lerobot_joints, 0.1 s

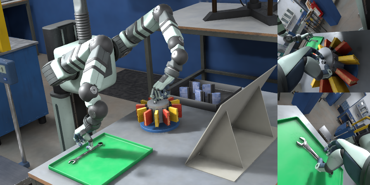R joints 120 -9 -53 100 -59 -60 -173, 355 -366 30, 1 1 -100, -100 4 -1, 15, tips 14 20 91, 14 59 91, 6 37 62, -8 34 55. L joints 129 14 40 91 3 -52 -96, 459 7 101, 0 1 -100, 40 92 1, 12, tips 15 -23 90, 14 -57 91, 6 -37 53, -9 -36 47. Torso joints 597. Base. Camera 1416 -1276 784, -60 71 -37, 79 61 -9
{"right_j1.pos": 120.2, "right_j2.pos": -9.4, "right_j3.pos": -52.8, "right_j4.pos": 100.3, "right_j5.pos": -58.7, "right_j6.pos": -59.9, "right_j7.pos": -173.3, "right_grip.pos": 19, "right_thumb_x.pos": 13.5, "right_thumb_y.pos": 20.0, "right_thumb_z.pos": 90.9, "right_index_x.pos": 14.0, "right_index_y.pos": 58.9, "right_index_z.pos": 91.2, "right_middle_x.pos": 5.6, "right_middle_y.pos": 36.8, "right_middle_z.pos": 62.0, "right_ring_x.pos": -8.2, "right_ring_y.pos": 34.0, "right_ring_z.pos": 55.5, "left_j1.pos": 128.7, "left_j2.pos": 13.9, "left_j3.pos": 40.4, "left_j4.pos": 91.0, "left_j5.pos": 3.4, "left_j6.pos": -52.3, "left_j7.pos": -95.8, "left_grip.pos": 15, "left_thumb_x.pos": 14.5, "left_thumb_y.pos": -22.7, "left_thumb_z.pos": 90.0, "left_index_x.pos": 14.3, "left_index_y.pos": -57.4, "left_index_z.pos": 90.6, "left_middle_x.pos": 5.6, "left_middle_y.pos": -37.4, "left_middle_z.pos": 53.0, "left_ring_x.pos": -8.8, "left_ring_y.pos": -35.7, "left_ring_z.pos": 46.8, "t1.pos": 597.0, "forward.pos": 0.0, "left.pos": 0.0, "turn_left.pos": 0.0}

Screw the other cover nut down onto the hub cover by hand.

{"right_j1.pos": 120.2, "right_j2.pos": -9.3, "right_j3.pos": -52.7, "right_j4.pos": 100.2, "right_j5.pos": -58.7, "right_j6.pos": -59.9, "right_j7.pos": -173.2, "right_grip.pos": 18, "right_thumb_x.pos": 13.6, "right_thumb_y.pos": 20.1, "right_thumb_z.pos": 90.9, "right_index_x.pos": 14.0, "right_index_y.pos": 59.1, "right_index_z.pos": 91.0, "right_middle_x.pos": 5.6, "right_middle_y.pos": 36.9, "right_middle_z.pos": 62.1, "right_ring_x.pos": -8.2, "right_ring_y.pos": 34.1, "right_ring_z.pos": 54.7, "left_j1.pos": 132.1, "left_j2.pos": 21.3, "left_j3.pos": 44.2, "left_j4.pos": 105.1, "left_j5.pos": 11.2, "left_j6.pos": -27.4, "left_j7.pos": -75.4, "left_grip.pos": 15, "left_thumb_x.pos": 14.6, "left_thumb_y.pos": -22.3, "left_thumb_z.pos": 90.0, "left_index_x.pos": 14.3, "left_index_y.pos": -56.5, "left_index_z.pos": 91.7, "left_middle_x.pos": 5.6, "left_middle_y.pos": -36.4, "left_middle_z.pos": 62.0, "left_ring_x.pos": -8.8, "left_ring_y.pos": -33.7, "left_ring_z.pos": 55.8, "t1.pos": 597.4, "forward.pos": 0.0, "left.pos": 0.0, "turn_left.pos": 0.0}
